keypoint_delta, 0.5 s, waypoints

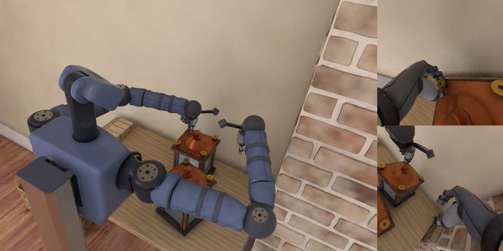R 262 791 921, 1 100 6, 18 -6 98, 37, tips 15 21 125, 23 72 125, 6 73 125, -10 40 66, -21 39 59. L 78 922 1189, 0 100 5, 7 5 -100, 22, tips 15 -29 124, 24 -64 125, 7 -67 126, -10 -40 66, -21 -39 59. Base. Camera 1994, 4 61 79, 100 -7 0

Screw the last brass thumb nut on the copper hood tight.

R500500500t500500500i500500500m500500500r500500500l500500500 L495500503490499521527502467t502473490i498513495m499514494r500500495l500500497 B500500500
